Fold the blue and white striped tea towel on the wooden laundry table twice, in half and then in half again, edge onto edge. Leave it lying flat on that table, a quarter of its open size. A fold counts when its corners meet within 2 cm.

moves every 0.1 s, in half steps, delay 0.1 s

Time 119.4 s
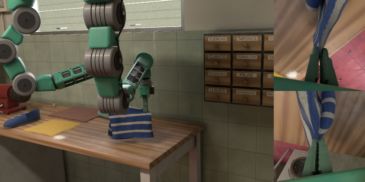C511 R508604635501600500507500600003e478564548 L465604639501600500493500400006e375555614

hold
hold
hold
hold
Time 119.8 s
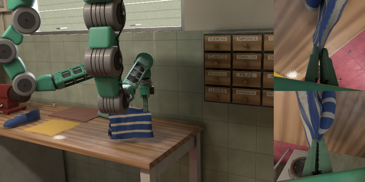C511 R508604635501600500507500600003e478564548 L465604639501600500493500400006e375555614

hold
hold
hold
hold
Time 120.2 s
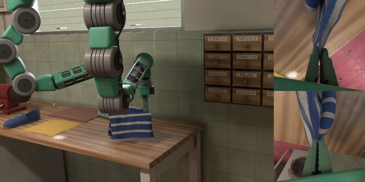C511 R508604635501600500507500600003e478564548 L465604639501600500493500400006e375555614

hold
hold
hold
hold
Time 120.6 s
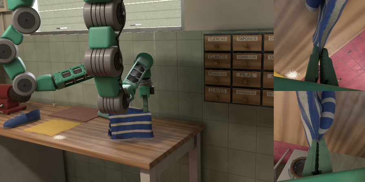C511 R508604635501600500507500600003e478564548 L465604639501600500493500400006e375555614

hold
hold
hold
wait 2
R506496517 L506496517
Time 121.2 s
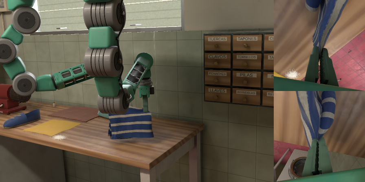C511 R508604635501600500507500600003e478564548 L465604639501600500493500400006e375555614

R513492534500502500500 L513492536500502500500
R522488558500504500500 L521486562500504500500
R526486571 L525486577500506500500
R528488583500504500500 L529488591500506500500
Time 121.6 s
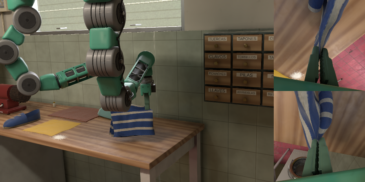C511 R512602644501600500509500600003e481562557 L468602649501600500491500400006e381555615

R531490592500506500500 L533490602500506500500
R534494598502508500500 L536494607500506500500
R536498598502506500500 L536500607502508500500
R534502598502506500500 L536504609502508500500
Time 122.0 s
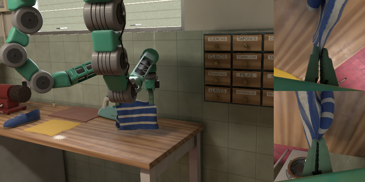C511 R518601661500600500513500599003e487557574 L475601668500600500487500401006e394554622

R534502598500506500500 L536504609
R534504598500508500500 L536502607500506498500
R534504598 L535504604500506498500
R531504590502506498500 L532502598502508498500
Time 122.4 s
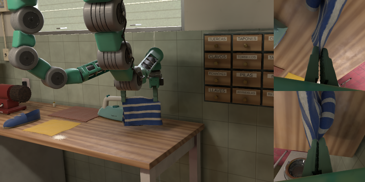C511 R524602680500600499517501599003e493547591 L482602688500600500483500402006e406551633

R526502579502506498500 L527502587502506500500
R521502562 L522502568
R517502549502504500500 L518502551500502500500
R510502528 L510500528
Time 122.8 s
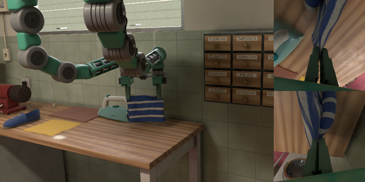C511 R529602693501600500520500598003e497535603 L487602702500600500480500402006e414547641

hold
hold
L500502498
hold
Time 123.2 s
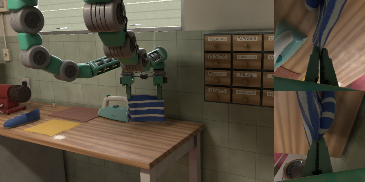C511 R529602694500600500521500598003e498533605 L487602704500600500480500402006e415546642

L500500500500502500500
hold
hold
hold
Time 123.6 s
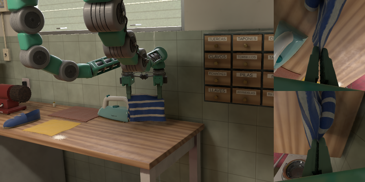C511 R529602694500600500521500598003e498533604 L487602704500600500479500402006e415546642

hold
hold
hold
hold
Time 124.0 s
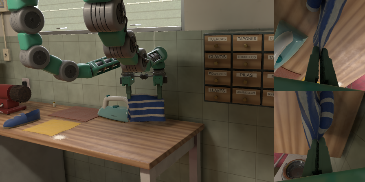C511 R529602694500600500521500598003e498533604 L487602704500600500479500402006e415546642

hold
hold
hold
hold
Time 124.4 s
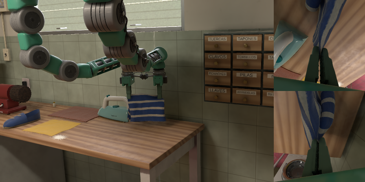C511 R529602694500600500521500598003e498533604 L487602704500600500479500402006e415546642

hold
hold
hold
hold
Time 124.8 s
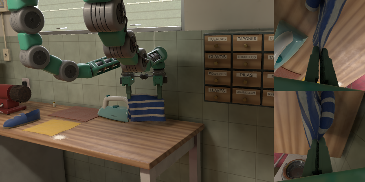C511 R529602694500600500521500598003e498533604 L487602704500600500479500402006e415546642

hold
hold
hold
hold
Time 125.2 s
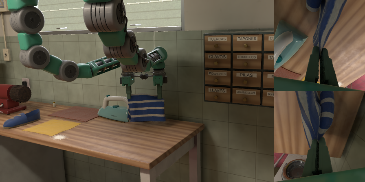C511 R529602694500600500521500598003e498533604 L487602704500600500479500402006e415546642

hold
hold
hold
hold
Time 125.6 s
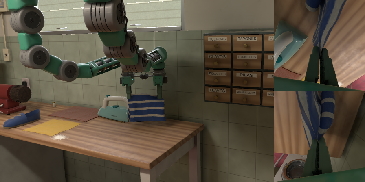C511 R529602694500600500521500598003e498533604 L487602704500600500479500402006e415546642

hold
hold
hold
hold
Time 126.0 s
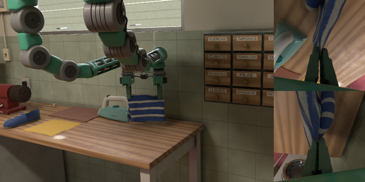C511 R529602694500600500521500598003e498533604 L487602704500600500479500402006e415546642

R496508483 L496508483
R493516467 L493516465
R487526439 L487526439
R483530427 L485530427
R482530418 L482530418
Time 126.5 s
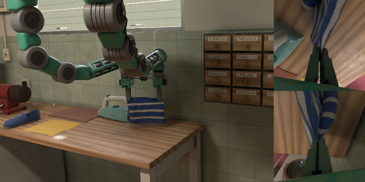C511 R528605687501600500521499598003e495544595 L485606696500600500479500402006e410550636

R481532412 L481530412
R481532410 L479530410
R482532408 L479530410
R481532410 L479532412
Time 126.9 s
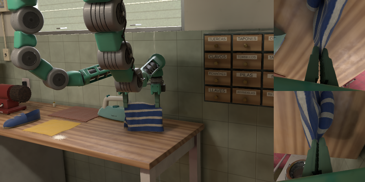C511 R524611670501600501520499598003e490555579 L482611680500600500479500402006e401555627

R481534412 L481534412
R481540414 L481540412
R481546414e483522451 L481544414e452504468
R482550416e472526421 L482548416
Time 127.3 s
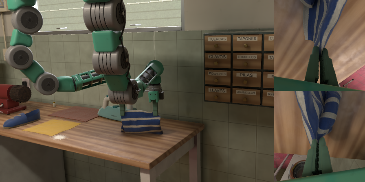C511 R520618654501600501520499598003e485562564 L478618663500600500479500402006e392557620

R482550418 L482550418
R482552416 L482552418
R482550420 L482552420
R484554421 L483552423
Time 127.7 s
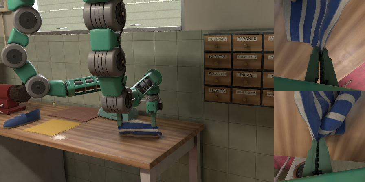C511 R517627638500600501521499598003e479566549 L474627648500600500479500402006e384559616

R484554421 L481552422
R485546425 L483546427
R486538435 L486538433
R488528448 L488526446
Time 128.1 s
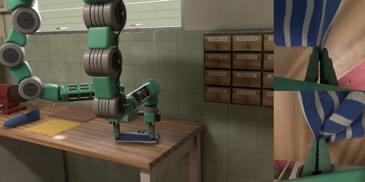C511 R514636624500600500521499598003e473566537 L471637634500600500479500402006e379560615

R490520460 L492518460
R494514473 L495510477
L496506489
L498502498
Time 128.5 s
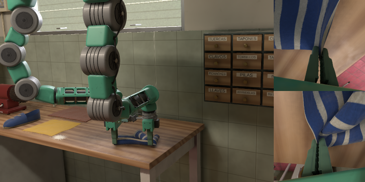C511 R512640617500600500520499598003e471566532 L470640627501600500479501402006e377560615

hold
hold
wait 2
R500500500500500500519 L498502500500500500516
R500498498 L498500500
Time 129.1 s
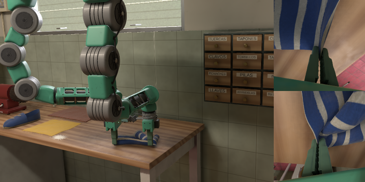C511 R512640617500600500520499598003e471566532 L470639627501600500479501402006e377560615

R500494498 L498496500
R500492498 L498494500
R500488500 L500488500
R500470502 L502472500
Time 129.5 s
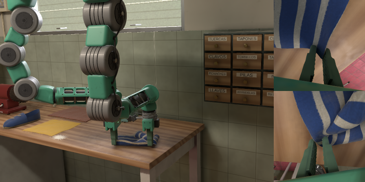C511 R512638617500600501520499598022e471565532 L469639627501600500479500402022e376560615

R500450502 L500454502
R493426507500498500500 L494436511
R483420516 L486430524498502498500
R467434531500494500500 L470446548497506493500
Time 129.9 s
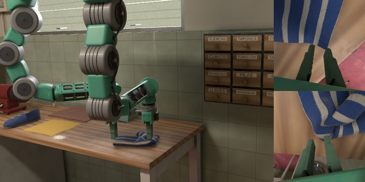C511 R511626618501600501520499598022e471565532 L469628629501600500479500402022e374559615

R453462543498490500500e510502512 L457470570498508490500e457480475
R444484552498488500500 L447492585498510488500
R441492554498488502500 L446500591498510488500
R444496552500490502500 L448506589496510487500
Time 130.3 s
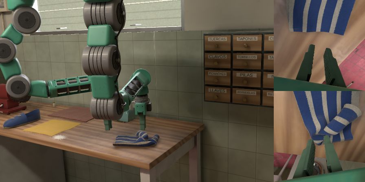C511 R501621627501600500513500599022e474565537 L460624643509600497473500404022e367556609

R446498548500490500500 L448512587496510487500
R451500545500490500500 L447522583496510487500
R455502542500490500500 L449530583498510488500
R458502538502492500500 L451534584498510488500
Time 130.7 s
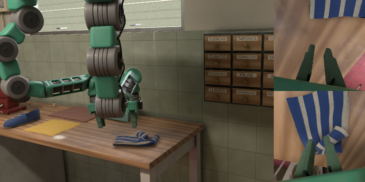C511 R492621636501600500507500600022e476565543 L450628659517598493467499406022e368555602

R458504536500492500500 L451536580498510488500
R463504531500492502500 L455530570498508490500
R471504528 L463524557497506491500
R483502516 L480512535
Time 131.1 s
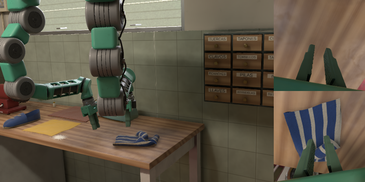C511 R485622642500600500502500600022e476565548 L442633673524597490462500408022e374557602

hold
R498500500500498500500
hold
hold
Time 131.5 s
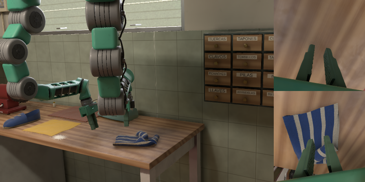C511 R484622643500600500501500600022e477565549 L441634674524596490461500408022e375557602

hold
R504500499500512500526 L506500503502508500540
R510500500500522500500 L513498508502516502540
R516502500500534500500 L522494513502524502540
R520500501500540500500 L528492518502528502540
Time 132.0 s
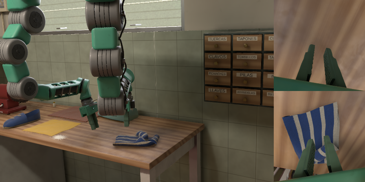C511 R485622643500600500510500600022e477565549 L442634675523597489455500410022e377558605

R520500501500544500500 L528492518502532502540
R520500499500546500500 L528492518504532503540
R520502501500546500500 L528492516503532505540
R520502499500546500500 L528494514501532504540
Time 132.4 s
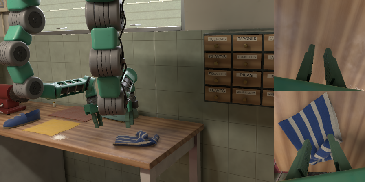C511 R489622643500600500538500593047e477565549 L448633679519597486438501421025e381558612

R520502499500544500500 L530496513501532504540
R520502499500544500500 L532498515504532503540
R520502499500544500500 L535500511504532503540
R520504499500546500500 L537500512504532501540
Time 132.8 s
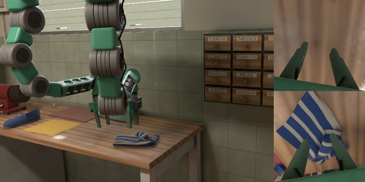C511 R493622643500600500563500578048e477565550 L453632681513598485423500436060e386558619

R520504501500546500500 L539500510504532501536
R518504501500546500500 L539502510504532501500
R520502501500544498500 L537504510504532503500
R520502499500544498500 L537504510504532503500
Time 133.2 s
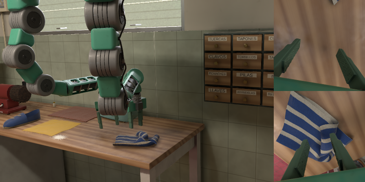C511 R496623643500600500583500556048e478566550 L460632683509598485412501453096e392558624

R518502499500538500500 L533504507502528502500
R514502500500532500500 L528502504502522500500
R508502501500520500500 L516500502502514500500
hold
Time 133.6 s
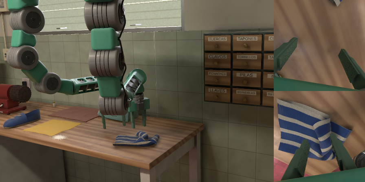C511 R500623643500600500594500535048e478566551 L466633684505599485405501469100e396557628

hold
hold
hold
R490514500500502500494
R482530501500504500500
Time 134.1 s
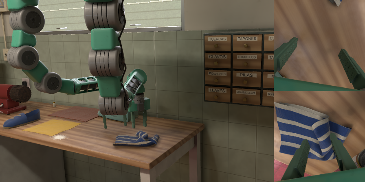C511 R500624643501600500595500533048e478566551 L467633684505599485404501471100e396557628

R478546501500504500500
R484548502502504500500
R490544500
R496534501
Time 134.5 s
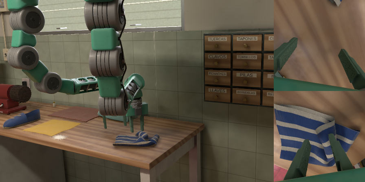C511 R496632643500600500595500530042e478566550 L467633684505599485404501471100e396557628

R500526502
R500520500
R502518500
R500516498
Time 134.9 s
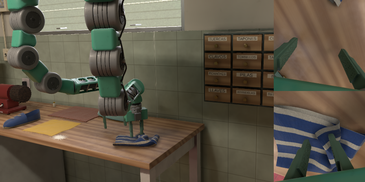C511 R496636643500600500595499530042e478566550 L467633684505599485404501471100e396557628

R500512500
hold
hold
hold
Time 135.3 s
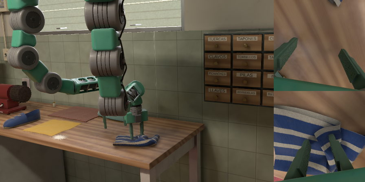C511 R496638643501600501595499530041e478566550 L467633684505599485404501471100e396557628

R504506499498500500460
R510510502
R514512502
R514514502500500502500
R514514502
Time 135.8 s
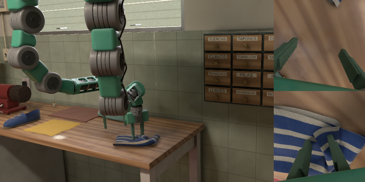C511 R498639644501600500595499530028e478566552 L467633684505599485404501471100e396557628

R512510504
hold
hold
R500504498
